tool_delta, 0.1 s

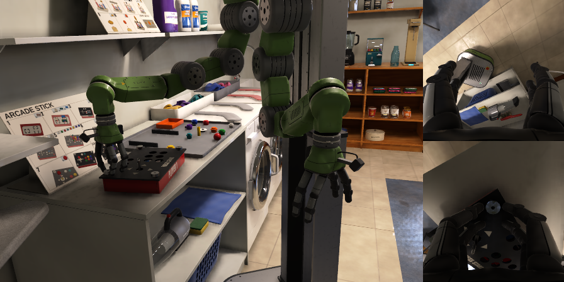R -341 404 1070, 0 100 0, -74 0 68, 32, tips 19 -24 146, 18 24 147, -18 24 147, -18 -24 147. L 247 402 758, 0 100 0, -81 0 -58, 126, tips 18 74 147, 18 -74 147, -18 -74 147, -18 74 147. Base. Camera 477, -1 29 96, 100 5 0

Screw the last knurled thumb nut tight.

R500501499500500500499t500499500i500500500m500500500r500500500 L500500500500500500500 B500500500
